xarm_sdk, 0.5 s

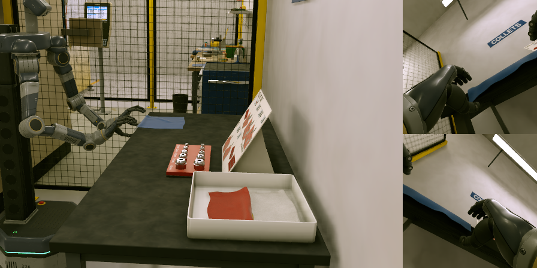R 568 -127 -6, 98 7 -18, 18 2 98, 62, tips 15 8 124, 21 85 126, 4 85 125, -12 86 122, -27 88 109. L 574 90 -5, 98 -10 -17, -17 2 -98, 62, tips 15 -8 124, 21 -85 125, 4 -85 125, -12 -86 122, -27 -88 109. Base. Camera 963 -2192 554, -2 96 -27, 100 3 2
right.set_servo_cartesian([568.4, -126.5, -6.0, 100.2, 0.2, 94.0])
right.set_gripper_position(545)
right.move_thumb(14.8, 8.4, 124.2)
right.move_index(21.0, 84.9, 125.6)
right.move_middle(3.9, 84.9, 125.3)
right.move_ring(-12.2, 85.7, 121.9)
right.move_little(-27.4, 87.6, 109.1)
left.set_servo_cartesian([573.5, 90.2, -5.4, -100.0, -0.1, -96.0])
left.set_gripper_position(546)
left.move_thumb(14.6, -8.4, 124.4)
left.move_index(20.6, -84.9, 125.3)
left.move_middle(4.0, -85.1, 125.2)
left.move_ring(-12.4, -85.7, 121.9)
left.move_little(-27.3, -87.6, 109.5)
base.move(0.0, 0.0, 0.0)

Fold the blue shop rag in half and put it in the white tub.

right.set_servo_cartesian([571.5, -125.1, -4.2, 100.2, 0.2, 93.9])
right.move_thumb(14.9, 8.5, 124.2)
right.move_index(21.0, 84.2, 125.5)
right.move_middle(3.9, 85.1, 125.4)
right.move_ring(-12.1, 86.3, 122.1)
right.move_little(-27.4, 88.3, 109.6)
left.set_servo_cartesian([576.2, 90.7, -7.2, -100.1, -0.1, -95.9])
left.move_index(20.6, -85.1, 125.3)
left.move_middle(4.0, -85.2, 125.2)
left.move_ring(-12.4, -85.9, 121.9)
left.move_little(-27.2, -87.6, 109.5)
base.move(0.1, 0.0, 0.0)
